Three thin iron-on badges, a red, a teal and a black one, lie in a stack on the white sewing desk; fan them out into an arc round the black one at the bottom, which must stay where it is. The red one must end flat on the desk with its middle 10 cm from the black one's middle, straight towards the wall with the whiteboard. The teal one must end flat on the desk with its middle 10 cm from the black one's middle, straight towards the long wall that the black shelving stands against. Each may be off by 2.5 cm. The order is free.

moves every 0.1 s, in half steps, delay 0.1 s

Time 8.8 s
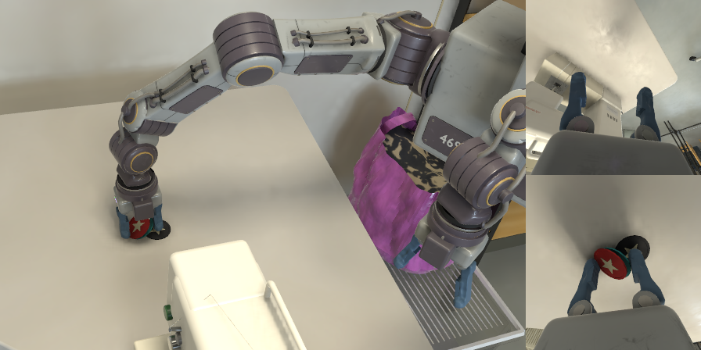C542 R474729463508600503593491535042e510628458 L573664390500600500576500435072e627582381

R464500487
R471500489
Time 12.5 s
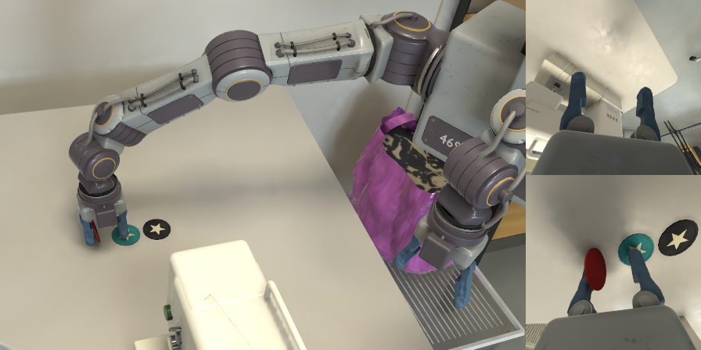C542 R459729457509600503593491535041e507639464 L573664390500600500576500435072e627582381

hold
R487500498
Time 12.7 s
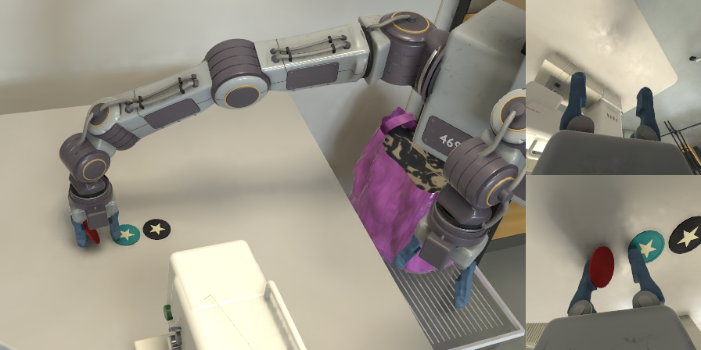C542 R456729456508600503593491535041e507646467 L573664390500600500576500435072e627582381

R496500498
hold
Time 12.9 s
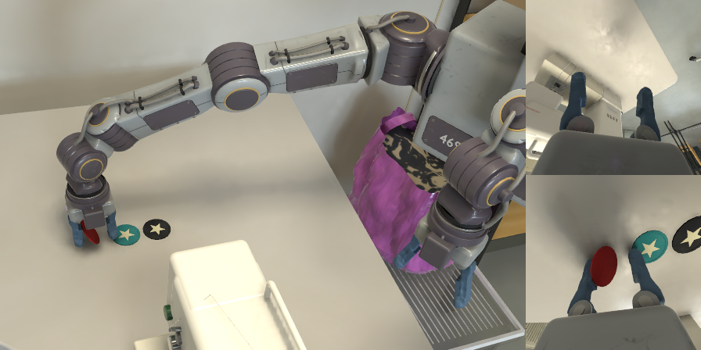C542 R456729456508600503593491535041e508647468 L573664390500600500576500435072e627582381

hold
R500496500500500500460
R500492500
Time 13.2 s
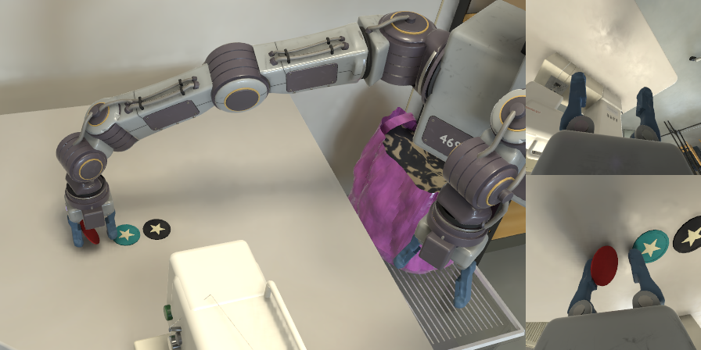C542 R456729456508600503593491535041e508647468 L573664390500600500576500435072e627582381

R500488500
R500486500
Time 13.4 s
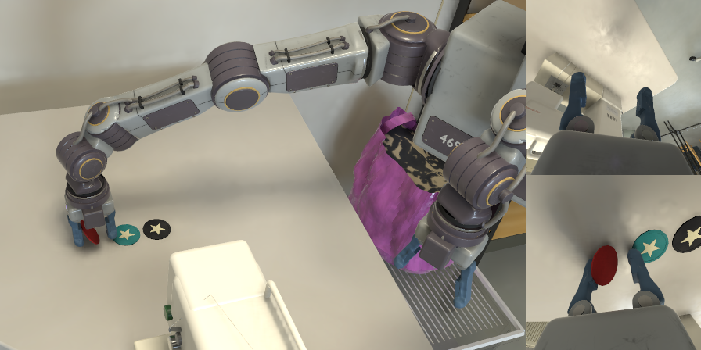C542 R456729456508600503593491535036e507646468 L573664390500600500576500435072e627582381

R500486500
R500486500
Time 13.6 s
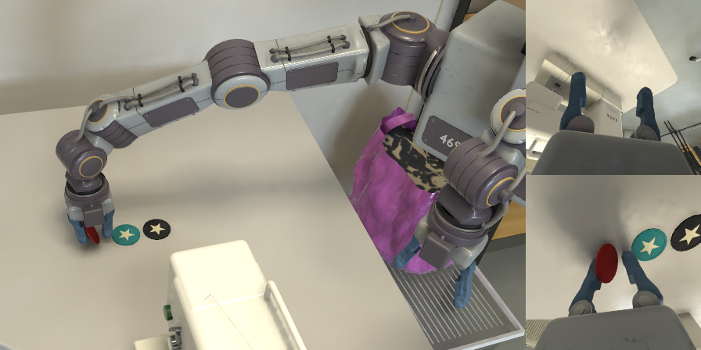C542 R456728456508600503593491535015e507644467 L573664390500600500576500435072e627582381

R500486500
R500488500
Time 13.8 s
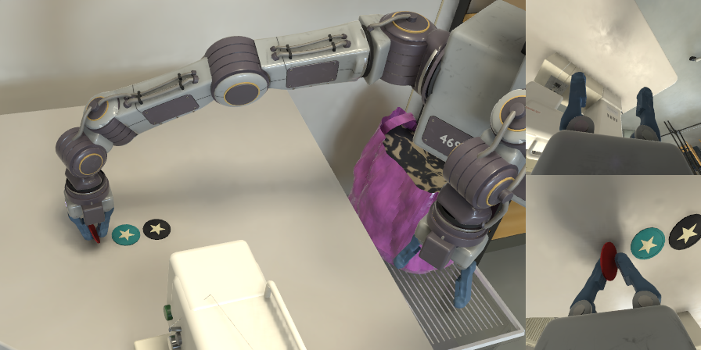C542 R456726456508600503593491535002e507643467 L573664390500600500576500435072e627582381

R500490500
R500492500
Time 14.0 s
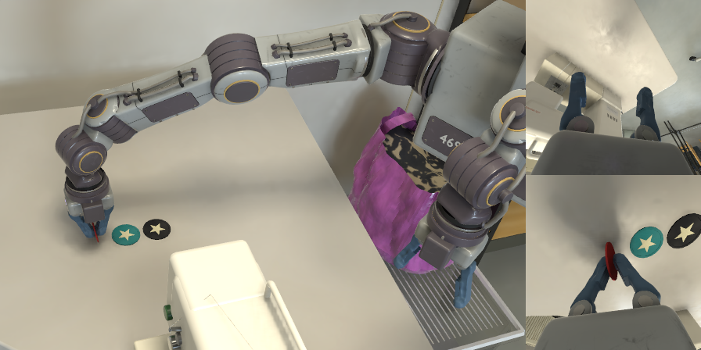C542 R455725456508600503593491535003e507642467 L573664390500600500576500435072e627582381

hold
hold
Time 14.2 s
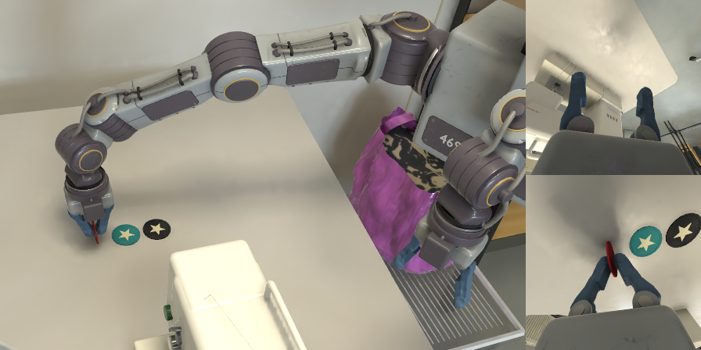C542 R455725456508600503593491535003e507641467 L573664390500600500576500435072e627582381

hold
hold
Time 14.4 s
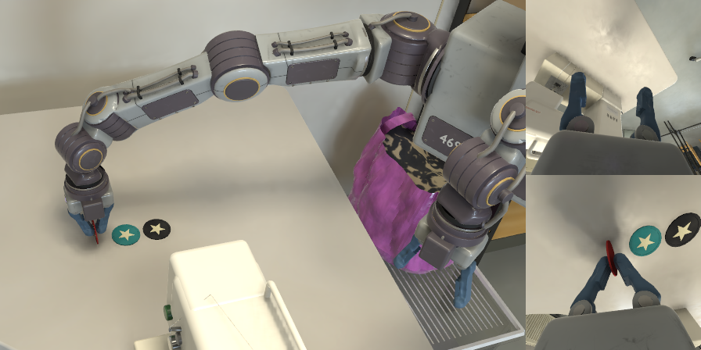C542 R455724456508600503593491535003e507641467 L573664390500600500576500435072e627582381

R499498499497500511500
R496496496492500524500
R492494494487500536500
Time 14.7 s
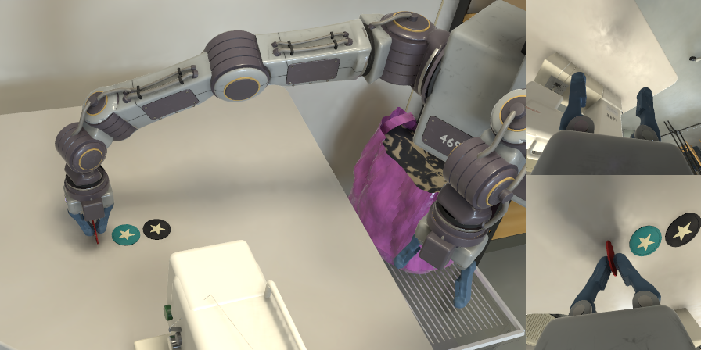C542 R455724456507600503593492535002e507640466 L573664390500600500576500435072e627582381

R486494494482500543500
R483498493482500549500
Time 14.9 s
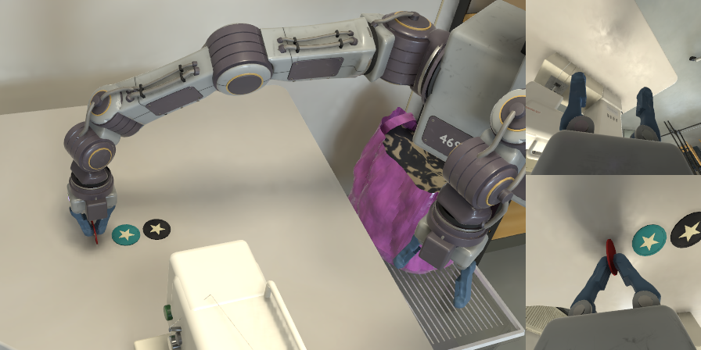C542 R455724455498600499593502535001e508635462 L573664390500600500576500435072e627582381

R483502493482500549500
R486506494485500546500
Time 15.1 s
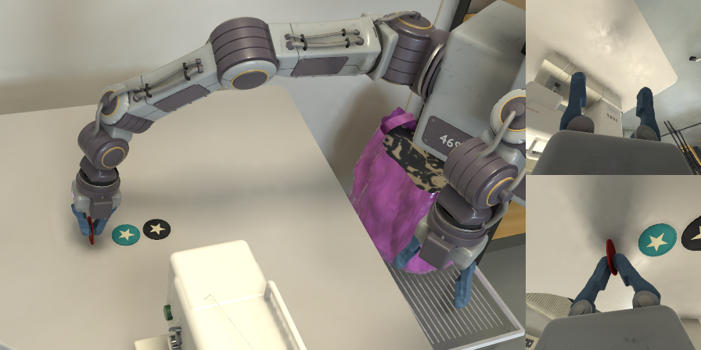C542 R453724454484599493592517535001e509630459 L573664390500600500576500435072e627582381

R490506495487500539500
R494504500492500526500
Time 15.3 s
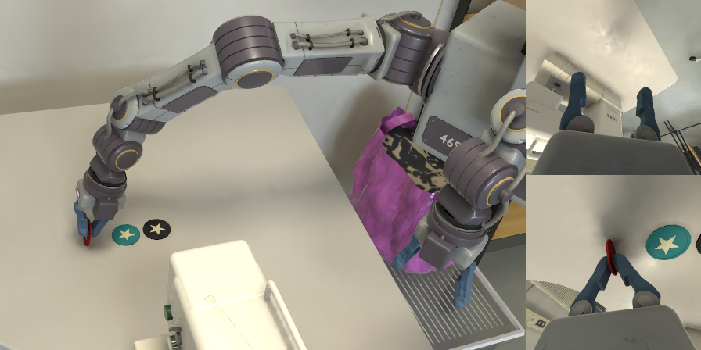C542 R452725454468594488588534533000e510628455 L573664390500600500576500435072e627582381

R497504500
hold
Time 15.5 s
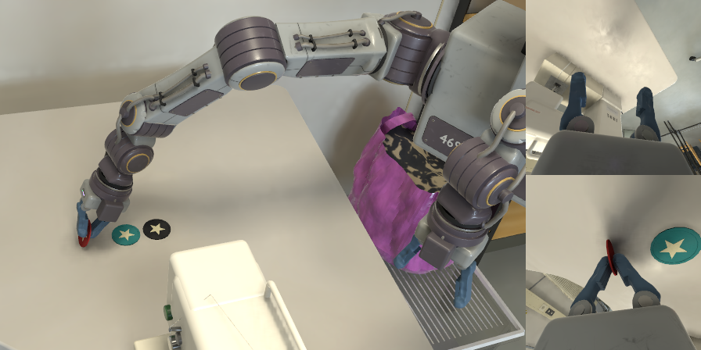C542 R452725454461591485585541532000e511628455 L573664390500600500576500435072e627582381

hold
hold
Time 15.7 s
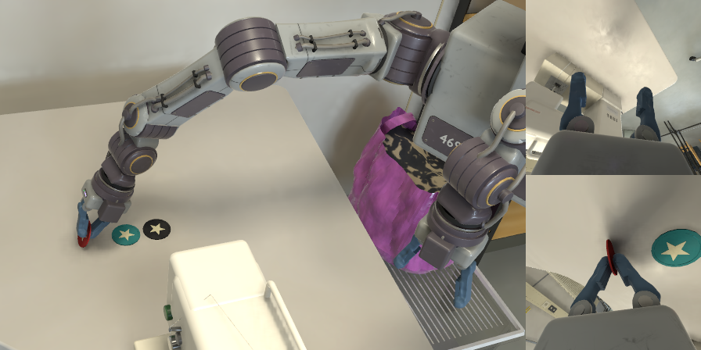C542 R452725454460591485585542532000e511628455 L573664390500600500576500435072e627582381

R500500500500500500510
R499502499500500500507
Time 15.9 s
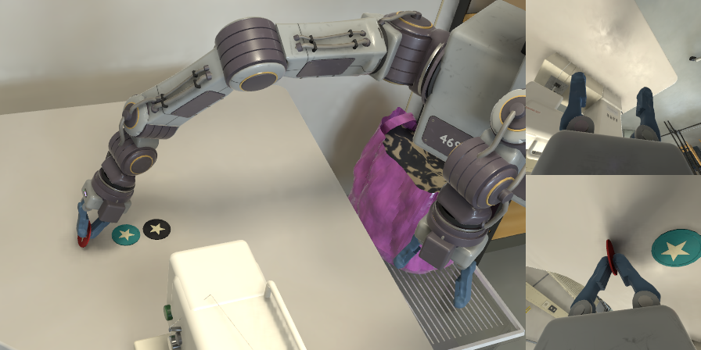C542 R452725454460591485585542532000e511628455 L573664390500600500576500435072e627582381

hold
hold
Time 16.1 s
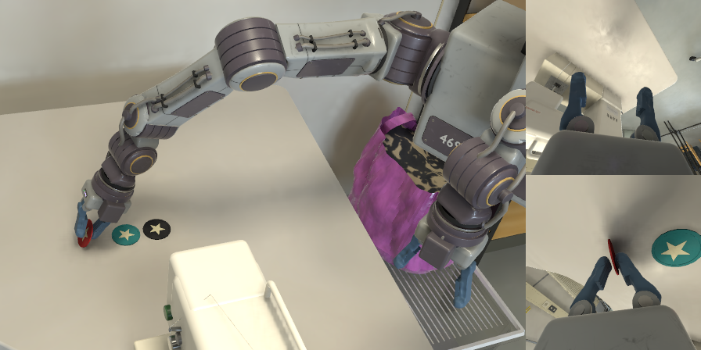C542 R451725453460591485585542532015e511628455 L573664390500600500576500435072e627582381

R503500500
R505500503
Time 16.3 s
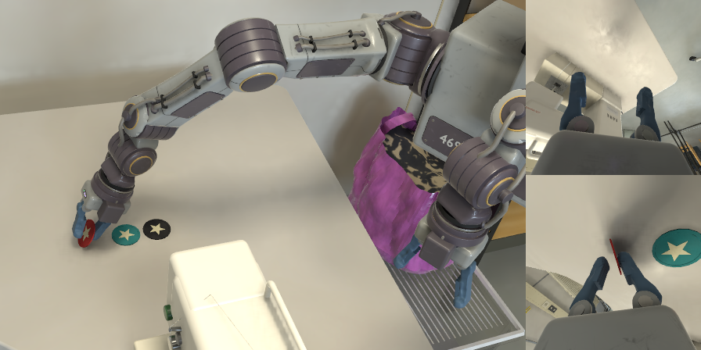C542 R451725453460591485585542532013e511628455 L573664390500600500576500435072e627582381

R512498505
R517494507
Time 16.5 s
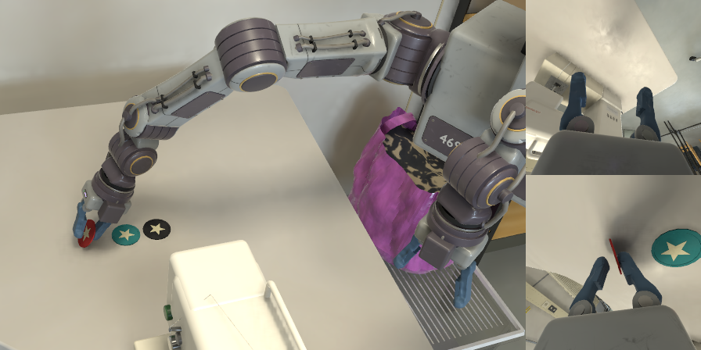C542 R452725454460591485585542532013e511628454 L573664390500600500576500435072e627582381

R524490508
R528488510
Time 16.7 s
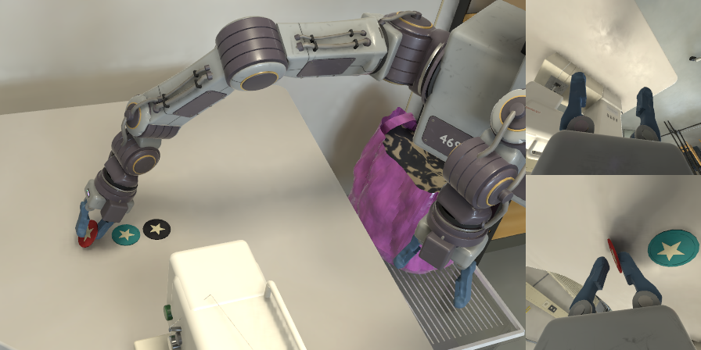C542 R454725454460591485585542532013e511626454 L573664390500600500576500435072e627582381

R532486512
R533488513
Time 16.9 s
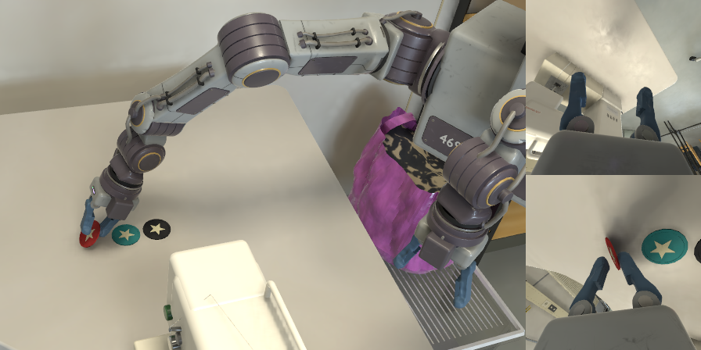C542 R455724455460591485585542532013e512625454 L573664390500600500576500435072e627582381

R535492515503500492500
R533498513507500478500
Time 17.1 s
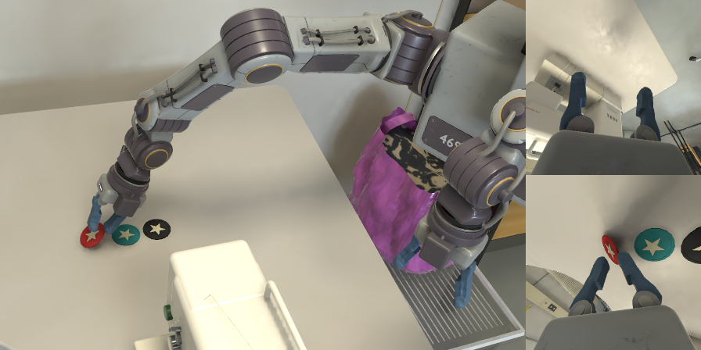C542 R458723456460591485585543532013e512623453 L573664390500600500576500435072e627582381

R533506513513500464500
R532512514517500456500
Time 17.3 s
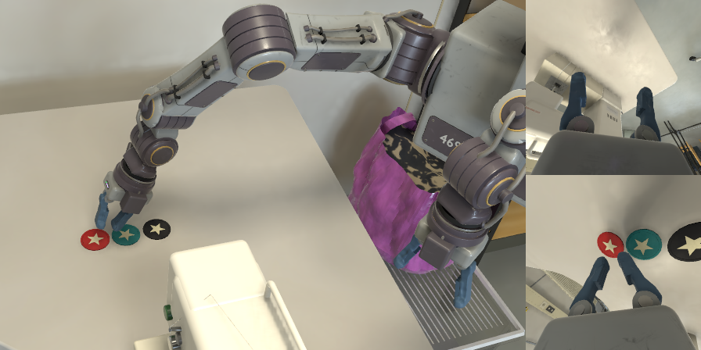C542 R461722457464592486586539533013e513622453 L573664390500600500576500435072e627582381

R533516516518500451500
R532520514518500451500
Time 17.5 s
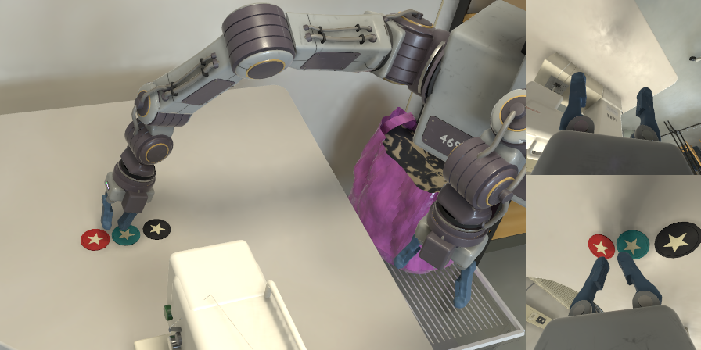C542 R464723459479597492591523535013e512623454 L573664390500600500576500435072e627582381

R523518511515500460500
R514510506510500475500
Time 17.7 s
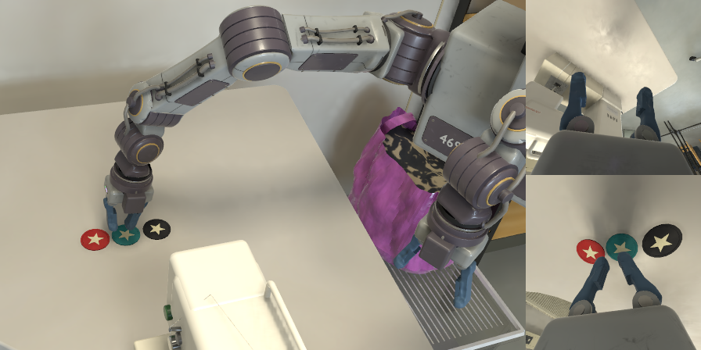C542 R466725460489599496593512535013e511624455 L573664390500600500576500435072e627582381

R505504503
hold
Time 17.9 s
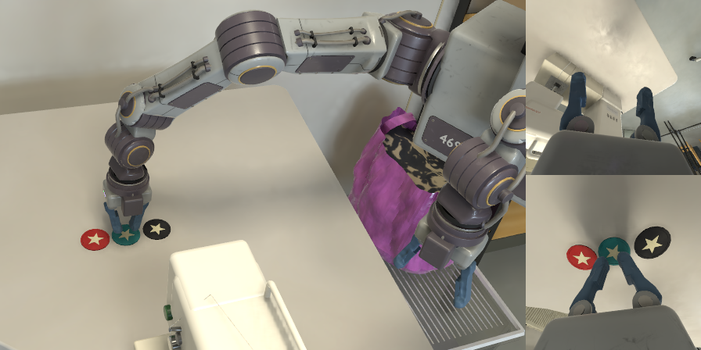C542 R468726460499600499594501535013e510626456 L573664390500600500576500435072e627582381

hold
hold
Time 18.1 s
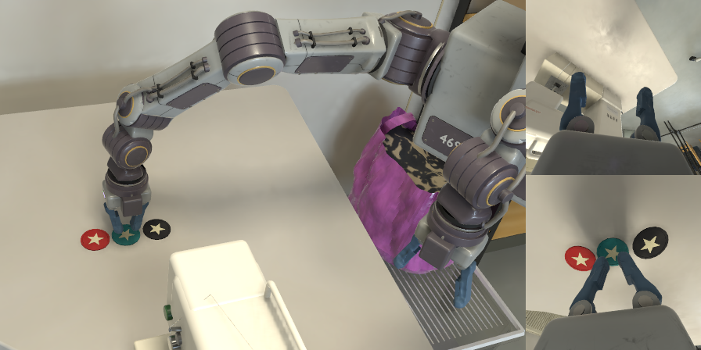C542 R468726460500600500594500535013e510627456 L573664390500600500576500435072e627582381

R500512497
R500522497
R500526497
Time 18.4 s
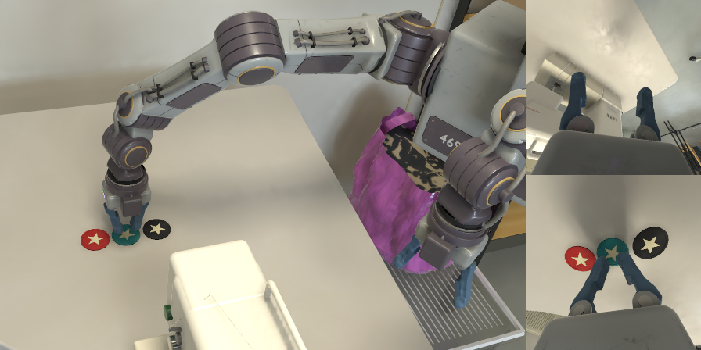C542 R468727460500600500594500535013e510628456 L573664390500600500576500435072e627582381

R500522497
R500516500
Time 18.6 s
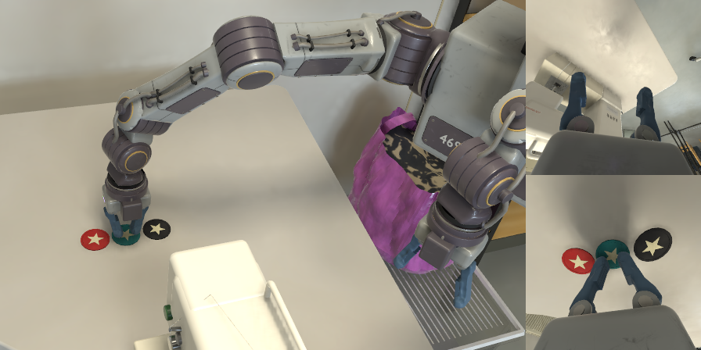C542 R468729460500600500594500535013e510629457 L573664390500600500576500435072e627582381

R499510501
R497508511
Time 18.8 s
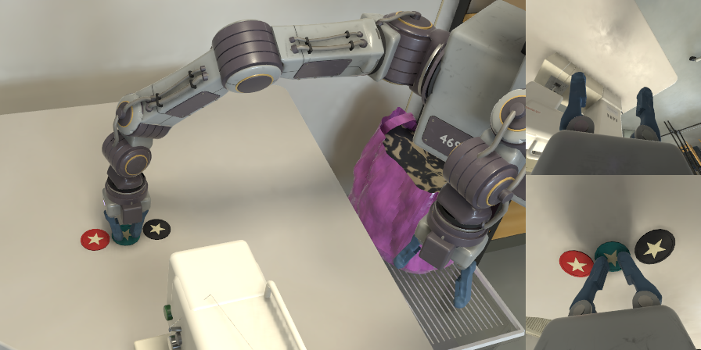C542 R468730460500600500594500535013e510630457 L573664390500600500576500435072e627582381

R493508525
R489508542
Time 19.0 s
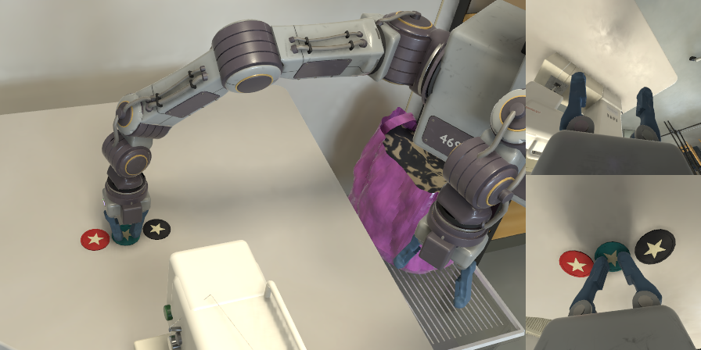C542 R468730460500600500593500536013e509630457 L573664390500600500576500435072e627582381

R487508557
R491508567
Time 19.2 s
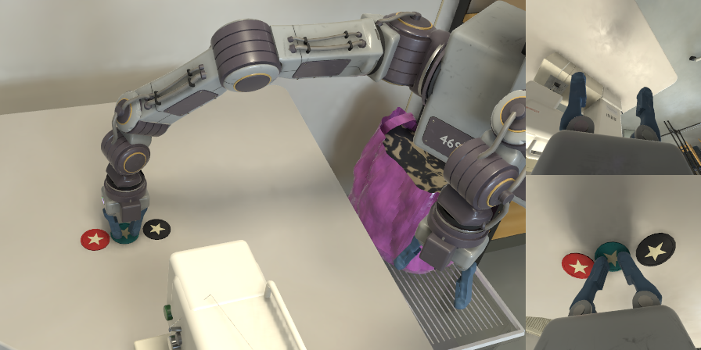C542 R467730461500600499593500536013e509631458 L573664390500600500576500435072e627582381

R495508572
R500508572
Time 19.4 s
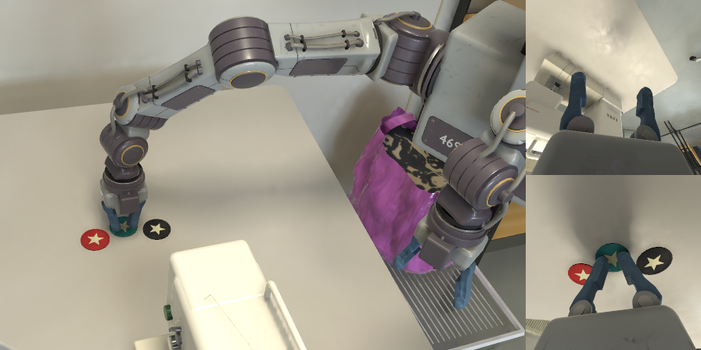C542 R466730468500600499594500535013e508631462 L573664390500600500576500435072e627582381

R507508577
R514508576
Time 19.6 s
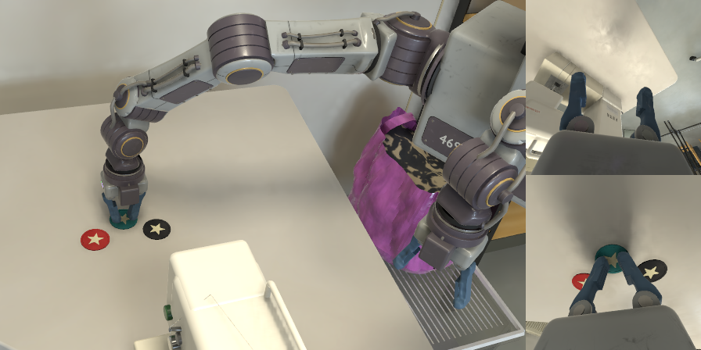C542 R466730472500600499594500535013e507631464 L573664390500600500576500435072e627582381

R523508573
R526508565
